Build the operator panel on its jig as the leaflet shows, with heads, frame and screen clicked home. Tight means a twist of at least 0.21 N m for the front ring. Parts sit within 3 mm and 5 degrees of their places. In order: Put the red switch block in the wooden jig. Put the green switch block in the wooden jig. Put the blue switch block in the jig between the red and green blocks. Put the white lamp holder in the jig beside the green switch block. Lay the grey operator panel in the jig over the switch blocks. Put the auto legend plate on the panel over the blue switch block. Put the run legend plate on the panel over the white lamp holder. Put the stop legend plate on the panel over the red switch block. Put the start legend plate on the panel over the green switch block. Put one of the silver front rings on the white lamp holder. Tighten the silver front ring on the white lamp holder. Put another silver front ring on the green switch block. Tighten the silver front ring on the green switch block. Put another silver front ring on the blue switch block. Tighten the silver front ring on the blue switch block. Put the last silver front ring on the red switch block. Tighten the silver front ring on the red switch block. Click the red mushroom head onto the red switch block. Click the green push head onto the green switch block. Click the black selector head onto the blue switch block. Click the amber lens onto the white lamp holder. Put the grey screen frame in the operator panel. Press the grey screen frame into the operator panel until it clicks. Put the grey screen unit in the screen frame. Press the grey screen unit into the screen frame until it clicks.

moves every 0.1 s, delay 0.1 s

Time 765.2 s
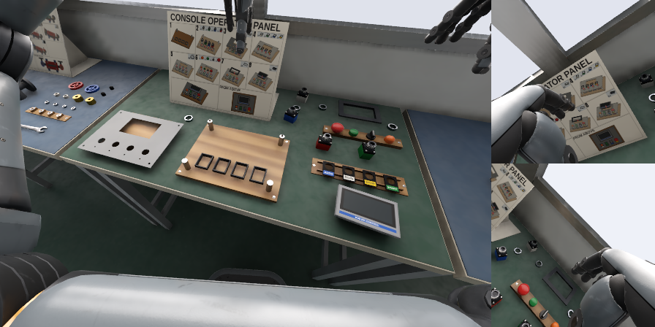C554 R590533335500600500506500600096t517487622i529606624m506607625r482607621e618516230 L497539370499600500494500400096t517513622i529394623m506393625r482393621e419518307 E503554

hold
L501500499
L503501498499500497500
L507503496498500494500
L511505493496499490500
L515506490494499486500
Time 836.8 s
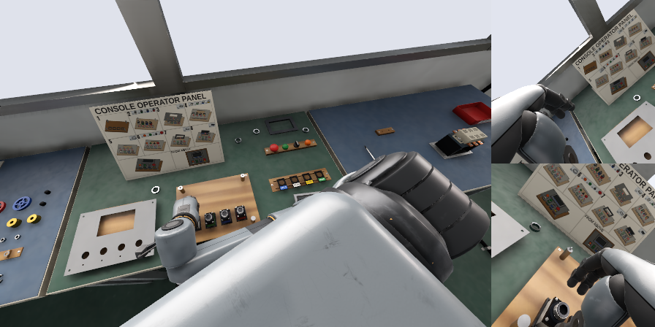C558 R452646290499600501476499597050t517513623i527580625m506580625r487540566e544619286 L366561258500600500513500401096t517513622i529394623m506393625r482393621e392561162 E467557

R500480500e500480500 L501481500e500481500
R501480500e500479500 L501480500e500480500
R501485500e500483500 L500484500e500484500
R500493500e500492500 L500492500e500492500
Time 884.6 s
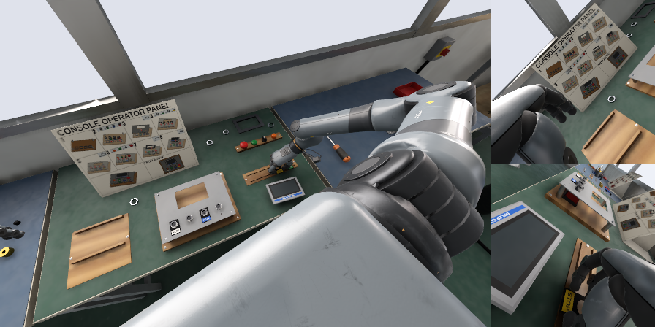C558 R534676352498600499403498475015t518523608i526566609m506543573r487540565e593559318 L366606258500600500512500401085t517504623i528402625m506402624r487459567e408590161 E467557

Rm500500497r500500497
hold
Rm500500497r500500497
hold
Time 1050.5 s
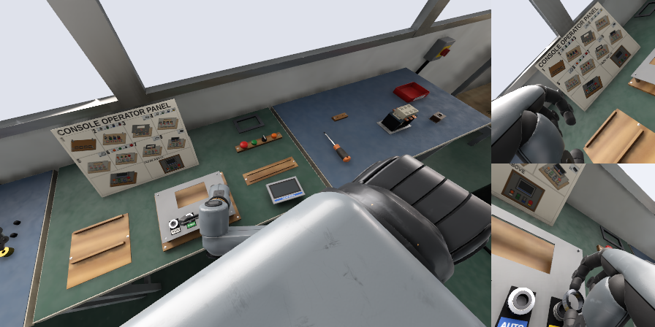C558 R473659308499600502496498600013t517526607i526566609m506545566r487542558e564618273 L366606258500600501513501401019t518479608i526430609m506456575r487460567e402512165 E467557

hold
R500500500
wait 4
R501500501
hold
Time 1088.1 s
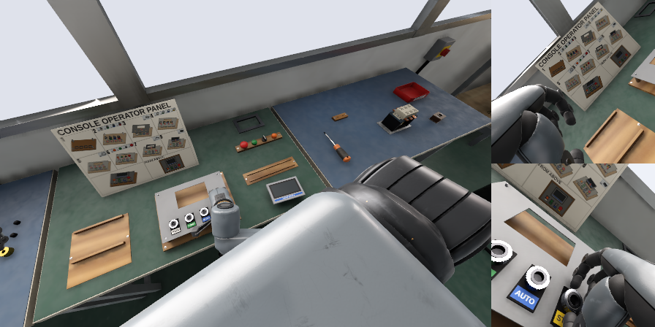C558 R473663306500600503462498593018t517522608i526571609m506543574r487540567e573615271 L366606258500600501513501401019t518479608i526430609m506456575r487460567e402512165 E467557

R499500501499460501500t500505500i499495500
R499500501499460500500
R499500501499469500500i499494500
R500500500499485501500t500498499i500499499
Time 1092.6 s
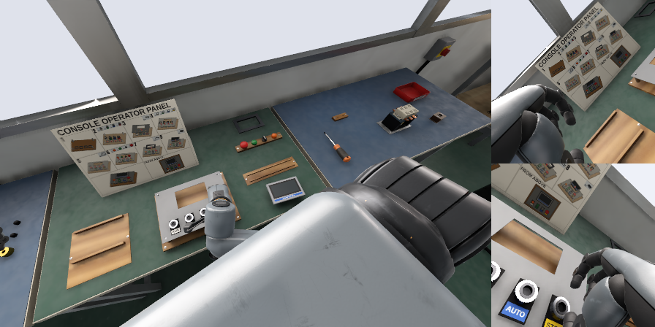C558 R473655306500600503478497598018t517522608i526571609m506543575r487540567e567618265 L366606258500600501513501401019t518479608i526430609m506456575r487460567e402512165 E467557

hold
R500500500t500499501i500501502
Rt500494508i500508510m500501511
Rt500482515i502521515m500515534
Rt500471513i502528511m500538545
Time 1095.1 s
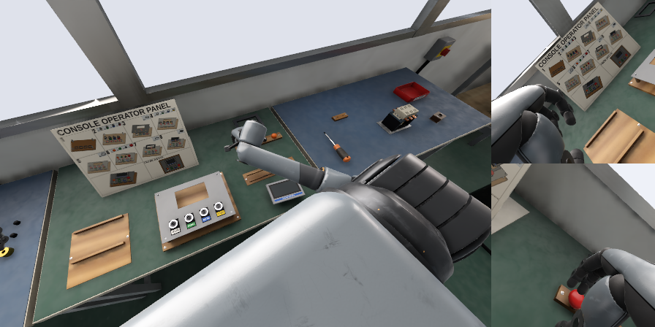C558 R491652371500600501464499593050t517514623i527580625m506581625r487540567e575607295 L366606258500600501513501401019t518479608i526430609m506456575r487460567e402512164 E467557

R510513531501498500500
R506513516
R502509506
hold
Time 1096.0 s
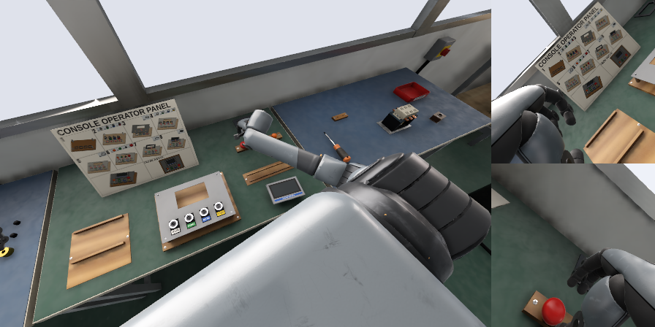C558 R496658386499600502462498592052t517513623i527581625m506581625r487540567e573605301 L366606258500600501513501401019t518479608i526430609m506456575r487460567e402512165 E467557

R498522502e493503501
R498522501
R499517501500500500500
R500511500
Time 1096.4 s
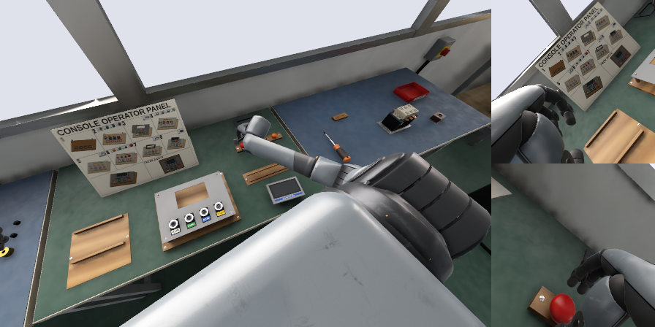C558 R495666387499600502462498592052t517513623i527581625m506581625r487540567e570606301 L366606258500600501513501401019t518479608i526430609m506456575r487460567e402512164 E467557

R500505499
hold
hold
R500500500t500503500i500497500m500497500
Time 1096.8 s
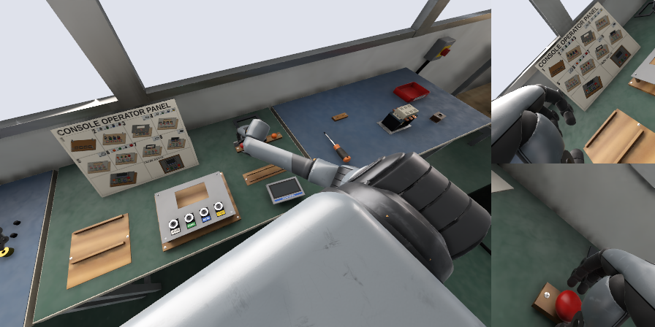C558 R495669387499600502462498592052t517513623i527581625m506581625r487540567e569607301 L366606258500600501513501401019t518479608i526430609m506456575r487460567e402512164 E467557

Rt500505500i500495500m500495500
R500501500t500505500m500495500
Rt500504500i500495500m500494500
R500500500t500504500i500495500m500494500
Ri500495500m500494500
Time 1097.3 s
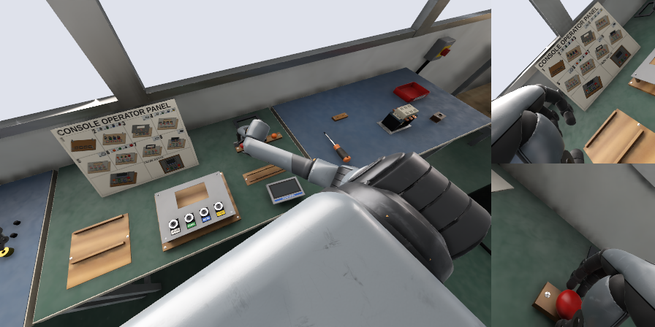C558 R495670387499600502462498592041t517518623i526575625m506575625r487540567e569607301 L366606258500600501513501401019t518479608i526430609m506456575r487460567e402512165 E467557

Rt500503500i500495500m500494500
Rt500499500i500501500m500494500
Rt501509498i500497499m500496498r500500499
Rt502520496i499492498m500493497r500500497
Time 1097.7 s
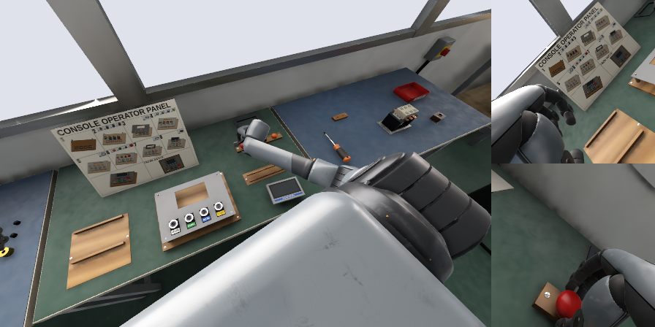C558 R495670387499600502462498592035t517518624i526571625m506569625r487540567e569607301 L366606258500600501513501401019t518479608i526430609m506456575r487460567e402512165 E467557

Rt501521496m500493497
Rt501517496r500500497
Rt501518496i499490498m500491497r500500497
Rr500500497
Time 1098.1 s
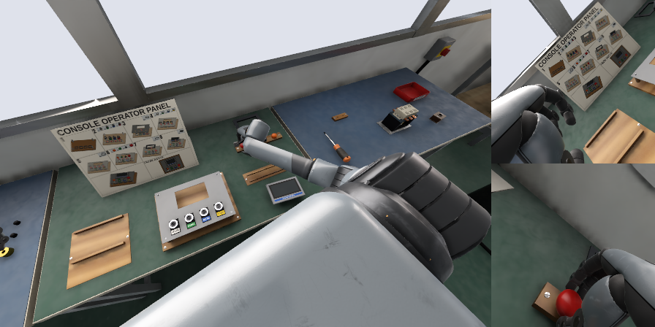C558 R495670387499600502462498592032t517521623i526571624m506570625r487540564e569607301 L366606258500600501513501401019t518479608i526430609m506456575r487460567e402512165 E467557

Rr500500497
hold
Rr500500497
hold
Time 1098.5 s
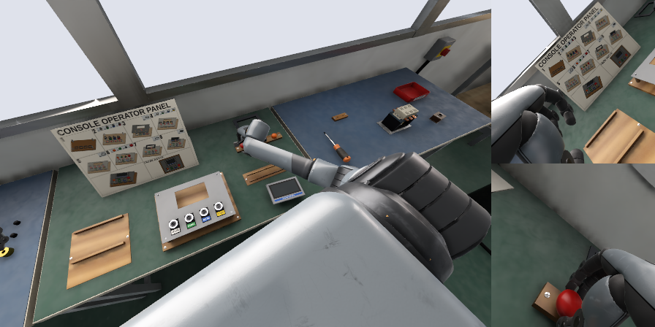C558 R495670387499600502462498592032t516521623i526571624m506570625r487540560e569607301 L366606258500600501513501401019t518479608i526430609m506456575r487460567e402512165 E467557

hold
R500493500t502518496r500501499
R500485499
R497481490
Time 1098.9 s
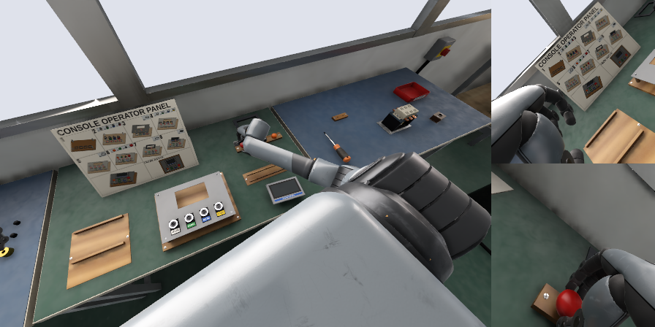C558 R495668387499600502462498592032t516521623i526571624m506570625r487541558e569607301 L366606258500600501513501401019t518479608i526430609m506456575r487460567e402512164 E467557

R494480478r500501499
R490482463t503519496m500490497
R486485451t503522495i499489498m500489496r500501499
R483488444t503524494i499487497m500488496e508507477
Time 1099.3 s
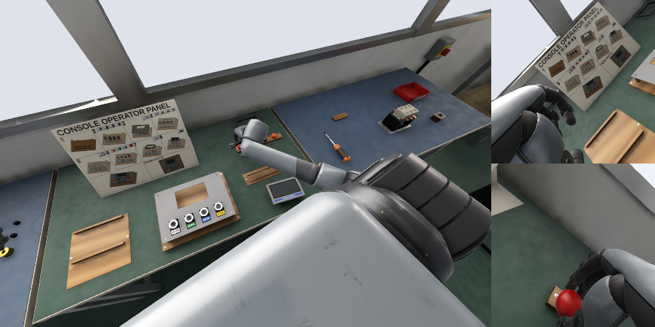C558 R492659375499600502462498592032t517521623i526571624m506569625r487542557e573607297 L366606258500600500513500401019t518479608i526430609m506456575r487460567e402512164 E467557

R482489440t503525493m500487495
R482491438
R482492439
R481492437
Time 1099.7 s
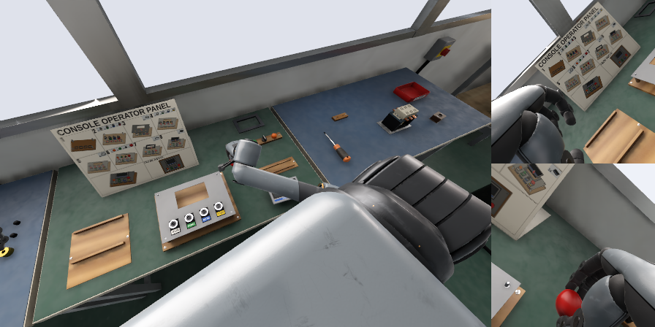C558 R485655352499600502462497592032t517522623i526571625m506569625r486543556e575611286 L366606258500600500513500401019t518479608i526430609m506456575r487460567e402512165 E467557

R482492438e496507477
R482492439
R482493441
R485497448
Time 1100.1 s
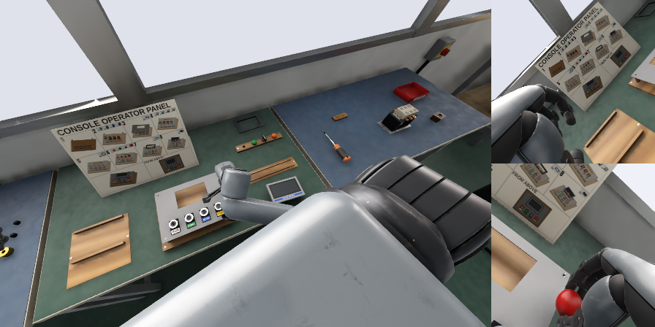C558 R477651322499600502462497593032t517522623i526571625m506569625r486543556e574614275 L366606258500600501513501401019t518479608i526430609m506456575r487460567e402512165 E467557

R488500458
R492506471
R495509484
R498507493
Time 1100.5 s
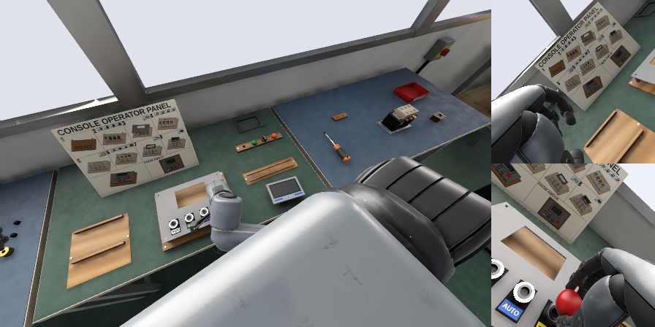C558 R472651307499600502463497593032t517522623i526571625m506569624r486543556e571616267 L366606258500600501513501401019t518479608i526430609m506456575r487460567e402512165 E467557

R500503499499499500500
hold
hold
R501501501
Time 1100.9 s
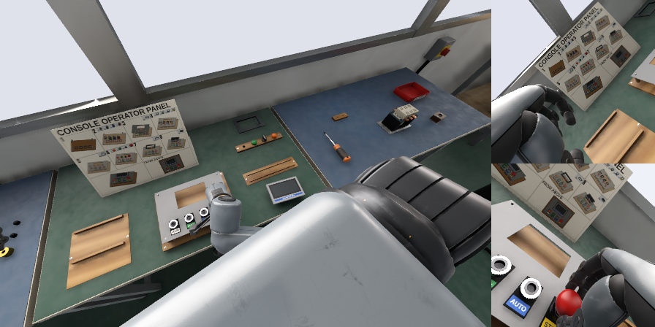C558 R472653305499600501462498592032t517522623i526571625m506569624r486543556e570616266 L366606258500600501513501401019t518479608i526430609m506456575r487460567e402512164 E467557

R502502502
R501503501e502499504
R500503501
R500503500
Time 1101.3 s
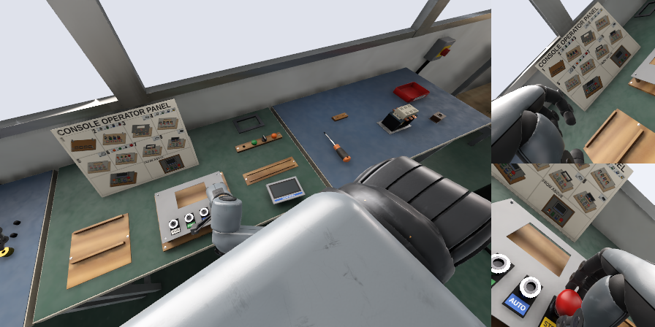C558 R472654306499600501462498592032t517522623i526571625m506569624r486543556e571616267 L366606258500600501513501401019t518479608i526430609m506456575r487460567e402512165 E467557

R500503500
R501503500
R501503500
hold
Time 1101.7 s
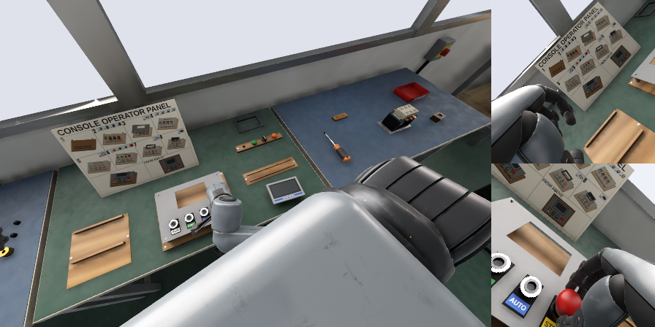C558 R472655306499600501462498592032t517522623i526571625m506569624r486543556e571616267 L366606258500600501513501401019t518479608i526430609m506456575r487460567e402512165 E467557

Rt501525493i499486497m500488496
hold
hold
R501504500
R501507500
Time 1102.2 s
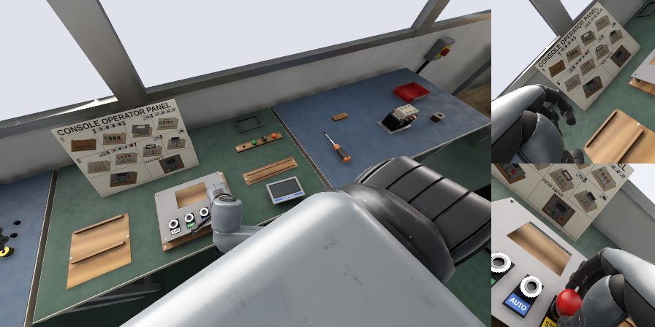C558 R472655306499600501462498592032t516522623i526571625m506569625r486543556e571616267 L366606258500600501513501401019t518479608i526430609m506456575r487460567e402512165 E467557

R501510500500500499500
R501512500
R501512500
R502511500
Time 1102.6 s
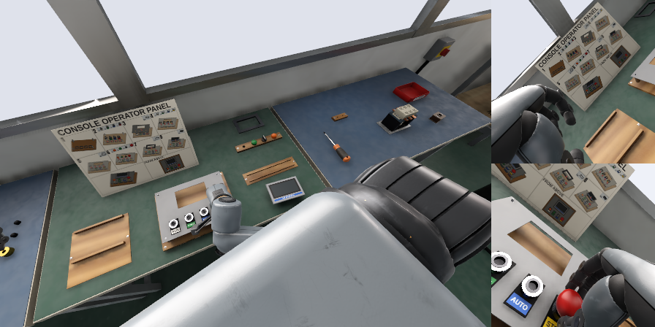C557 R472656307499600502462498592031t516522623i526571625m506569624r486543556e571616268 L366606258500600501513501401019t518479608i526430609m506456575r487460567e402512165 E467557

hold
hold
R501510500
R501511500
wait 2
R501506500
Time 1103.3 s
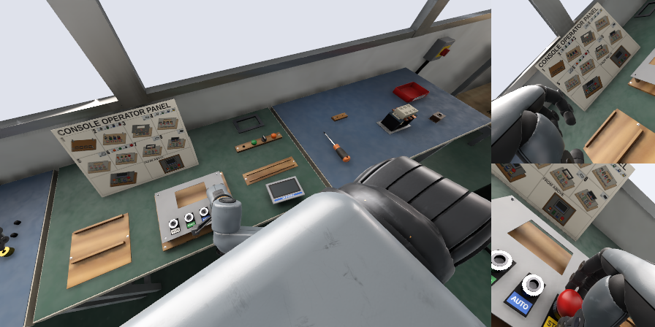C557 R471657307498600502462497592031t515522623i526570624m506569624r486543556e571616268 L366606258500600501513501401019t518479608i526430609m506456575r487460567e402512165 E467557

R501502500
R501499500
R501497500
Rt503522494i499489497m500489496
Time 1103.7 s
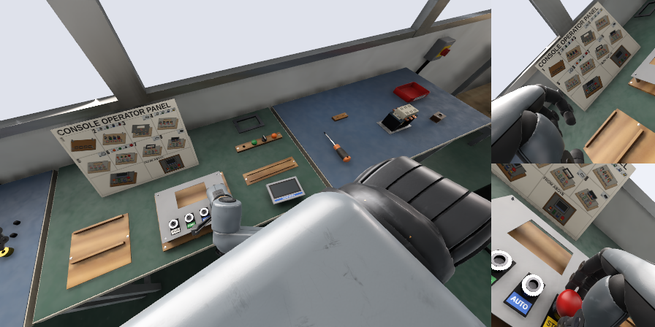C558 R472656306499600502462498592032t515522623i526570625m506569625r486543556e571616267 L366606258500600501513501401019t518479608i526430609m506456575r487460567e402512164 E467557

Rt503524494i499488497m500488496
Rt503525493i499487497m500487495
hold
Rt502519496i499490498m500490497
R501499500t501507499i500497499m500497499
R501501500t500499500i500501500m500501500
Rt500499500i500501500m500501500
Rt500499500i500502500m500502500
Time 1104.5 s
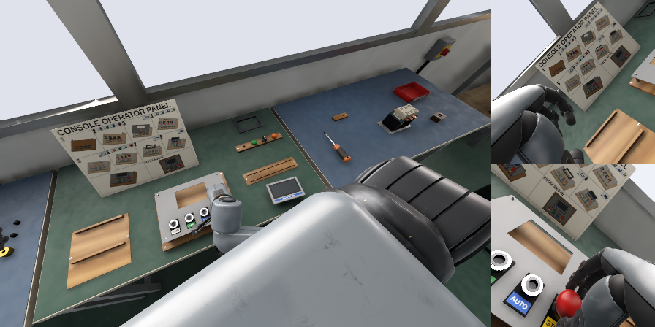C558 R472656306499600502461498592035t516520623i526572625m506571625r486543556e571616267 L366606258500600501513501401019t518479608i526430609m506456575r487460567e402512165 E467557

Rt500498500i500502500m500502500
Rt500495500i501505500m500507500r500499502
Rr500499505
Rt501498500r500499505
Rm500501499r500499506
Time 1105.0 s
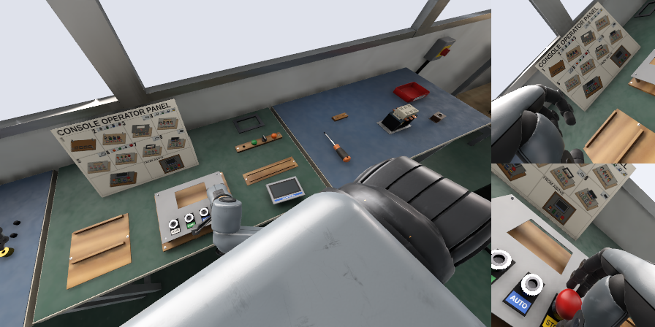C558 R472656306500600502462498592043t516517623i526576625m506576625r487542558e571616267 L366606258500600501513501401019t518479608i526430609m506456575r487460567e402512165 E467557

R500497499r500499505
R500492500r500499504
R501487504
R504484511500498500500r500500501
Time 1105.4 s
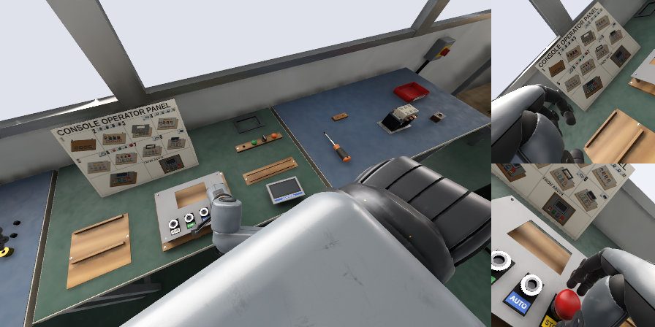C558 R472655306500600502462498592046t517515623i526578625m506578624r487540565e571616266 L366606258500600501513501401019t518479608i526430609m506456575r487460567e402512165 E467557

R509488521500496500500i500499500m500499500
R514494533500495500500t500507500i500496500m500497500e515492519
R519499543500494500500t500502500i500498500m500498500e520488524
R522503551500493500500t500505500i500497500m500498500e522484526
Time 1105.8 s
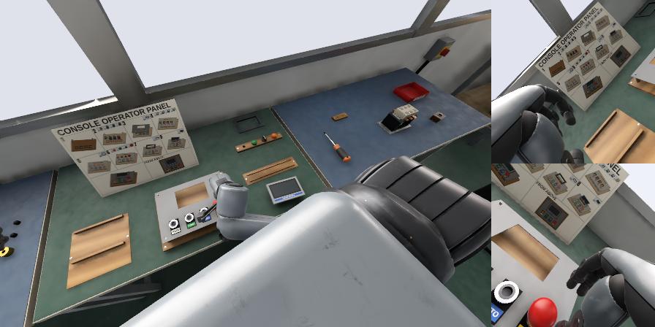C558 R475650313500600501458498591045t517516623i526577625m506578624r487540566e575614272 L366606258500600501513501401019t518479608i526430609m506456575r487460567e402512165 E467557

R524505555500493501500t501513498i499493499m500493499r500500498e522482526
R524506555500493501500t500503500i500498500m500499500r500500501
R525506556500492500500t500496500i500501500r500500501
R524506555501492500500m500502501
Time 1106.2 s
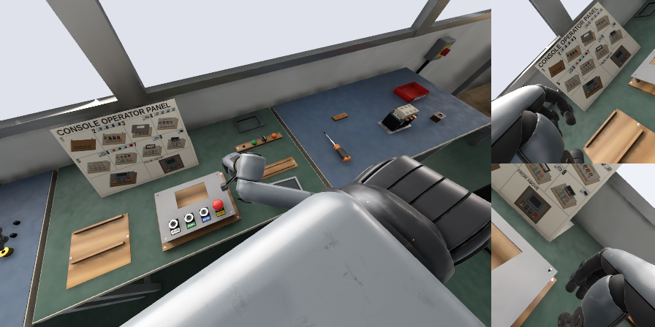C558 R484652334499600501448499586029t517526623i526571624m506572624r487540565e584607283 L366606258500600501513501401019t518479608i526430609m506456575r487460567e402512164 E467557

R524507555501492500500
R524507556500492501500
R524507556500493501500
R524507555500493500500
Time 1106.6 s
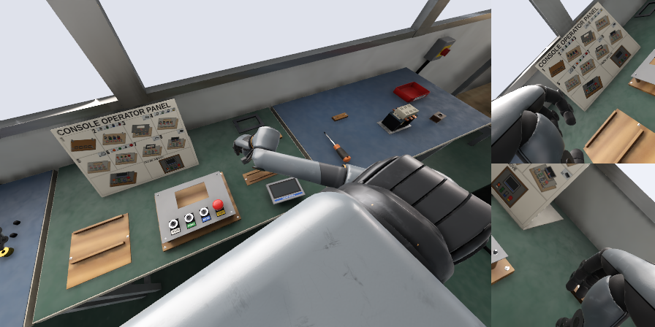C558 R496655362499600501437498577038t517519623i526574625m506574625r487540567e588598295 L366605258500600501513501401019t518479608i526430609m506456575r487460567e402512164 E467557

R523506551500493500500
R520505545501494501500e496479526
R516504535501495500500e495484521
R512502525500497500500
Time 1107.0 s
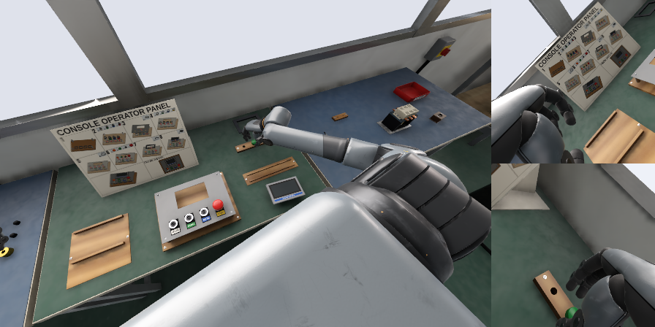C558 R505658382499600501429499571038t517519623i526574625m506574625r487540567e588588307 L366606258500600501513501401019t518479608i526430609m506456575r487460567e402512164 E467557

R507502514500498500500
hold
hold
hold
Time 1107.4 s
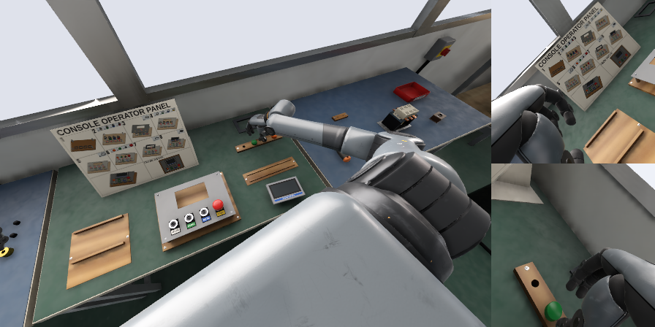C558 R509659391499600501426498567038t517519623i526574625m506574625r487540567e586586311 L366606258500600501513501401019t518479608i526430609m506456575r487460567e402512164 E467557

hold
R498508500
R496516501
R497521501
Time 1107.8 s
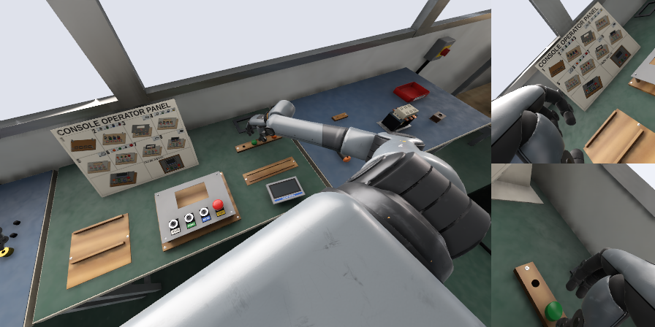C558 R509661391499600502426498567038t517519623i526574625m506574625r487540567e585586312 L366606258500600501513501401019t518479608i526430609m506456575r487460567e402512165 E467557

R499522501
R500518500
R500511500
R500504500
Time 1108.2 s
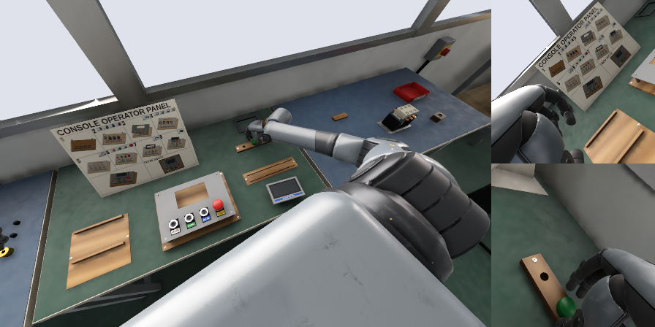C558 R508669391499600501426498567038t517519623i526574625m506574625r487540567e582591311 L366606258500600501513501401019t518479608i526430609m506456575r487460567e402512164 E467557

hold
hold
Rt500503500i500497500m500497500
R500501500t500505500i500495500m500495500
Rm500495500
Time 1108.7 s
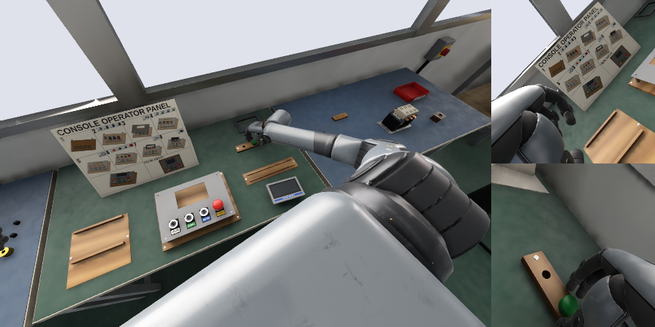C558 R508671392499600502426498567037t517520623i526573625m506573625r487540567e581591311 L366606258500600501513501401019t518479608i526430609m506456575r487460567e402512164 E467557

Rt500504500i500495500m500495500
Rt500503500i500495500m500495500
Rt500503500i500495500m500495500
Rt500503500i500495500m500494500
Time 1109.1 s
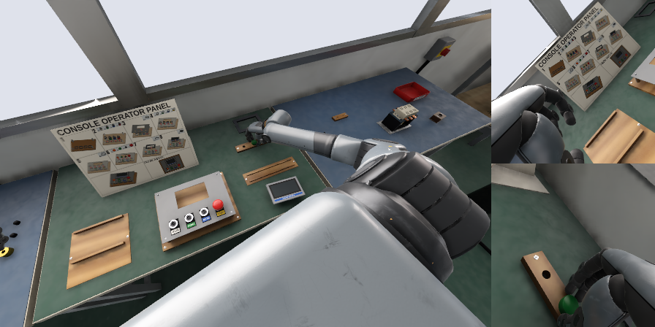C558 R508671392499600502426498567025t517525623i525567625m506567625r487540567e581591311 L366606258500600501513501401019t518479608i526430609m506456575r487460567e402512165 E467557

Rt500499500i499494500m500499500
Rt500503499i500498499m500498498
Rt501512497i500496498m500495497r500500498
Rt502519495i499493497m500492496r500500497
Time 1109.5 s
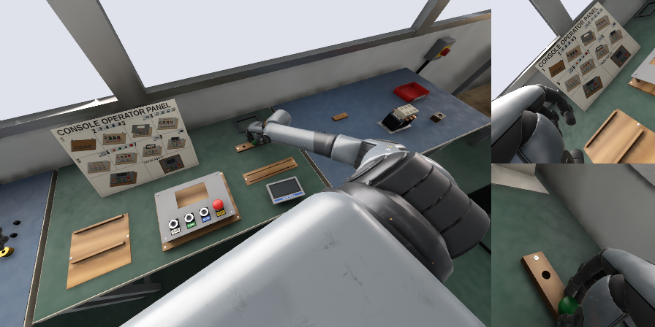C558 R508671392499600502426498567023t517524623i525564625m506564625r487540567e581591311 L366606258500600501513501401019t518479608i526430609m506456575r487460567e402512165 E467557

Rt502520495i499491498m500491497r500500497
Ri499491497r500500497
Rr500500497
Rr500500497
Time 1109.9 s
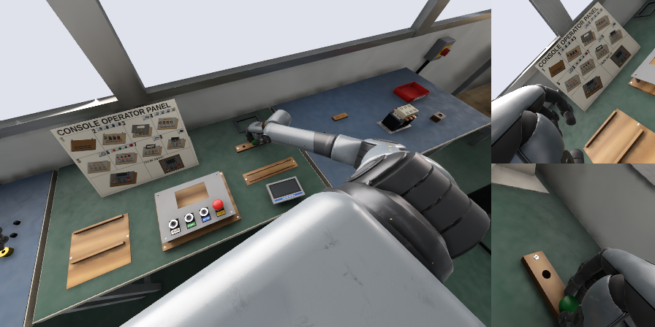C558 R508671392499600502426498567020t517528623i525564625m506564624r487540563e581591311 L366606258500600501513501401019t518479608i526430609m506456575r487460567e402512165 E467557

Rr500500497
hold
Rt501518495r500501497
hold
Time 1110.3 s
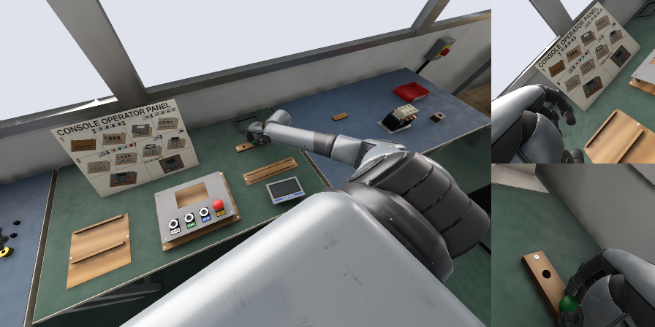C558 R508671392499600502426498567020t517527623i525564624m506564624r487540560e581591311 L366606258500600501513501401019t518479608i526430609m506456575r487460567e402512165 E467557

hold
R500494500r500501499
R499488499
R496483494
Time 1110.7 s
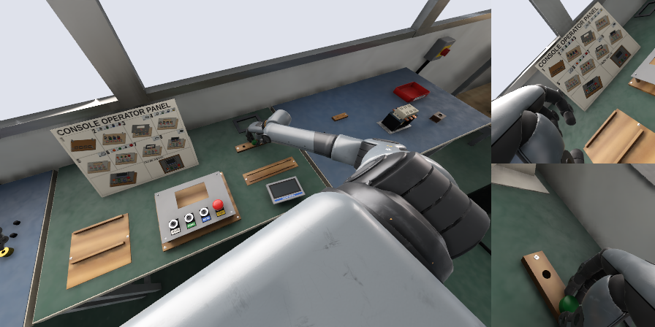C558 R508671391499600501426498567020t517527623i525564624m506564625r487541557e581591311 L366606258500600501513501401019t518479608i526430609m506456575r487460567e402512164 E467557

R491481486
R483483474
R476487463
R472490456499500500500
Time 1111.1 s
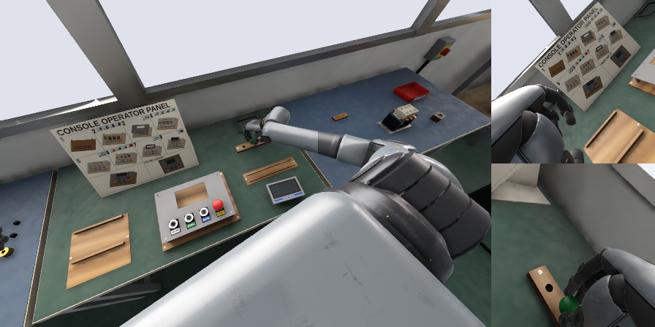C558 R503662385499600502426498567020t516527623i525564624m506564625r487542557e585590309 L366606258500600500513500401019t518479608i526430609m506456575r487460567e402512164 E467557

R469492452
R467493450
R468494450
R468494449
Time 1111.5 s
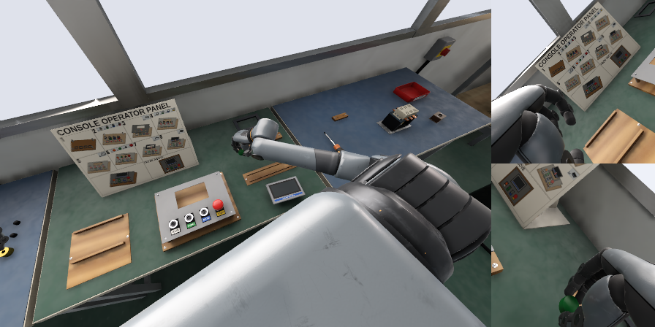C558 R490658365499600501426498568020t516527623i525564624m506564625r487542557e585597301 L366606258500600501513501401019t518479608i526430609m506456575r487460567e402512165 E467557

R467494449
R467495449
R467495449
R467494449e480517486
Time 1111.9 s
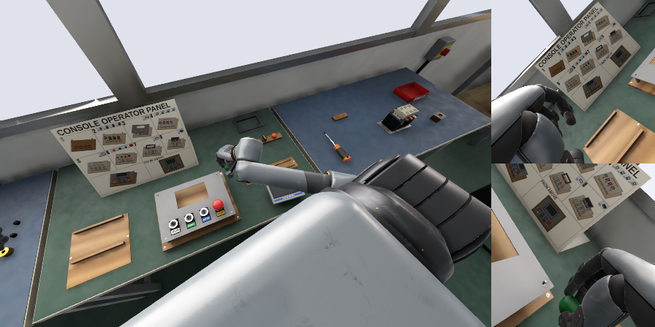C558 R476655343498600501427498568020t516527623i525564624m506564625r487542557e580606293 L366606258500600500513501401019t518479608i526430609m506456575r487460567e402512165 E467557

R467494449e478516487
R468494450e475517486
R469494451e473517485
R468495451t503518495r500501500e471515485
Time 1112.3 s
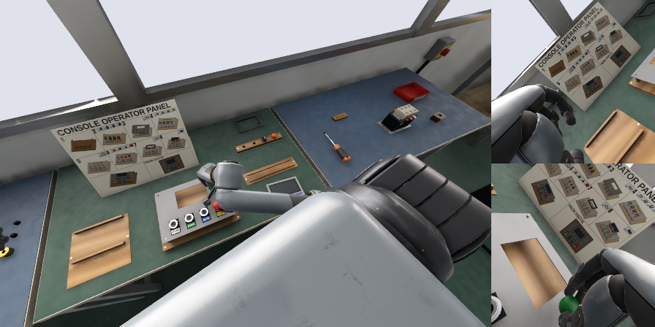C558 R462653321498600501427498568020t516527623i525564624m506564625r487542557e570613287 L366606258500600500513500401019t518479608i526430609m506456575r487460567e402512165 E467557

R469497452e471512485
R474499459
R480502468
R487507479
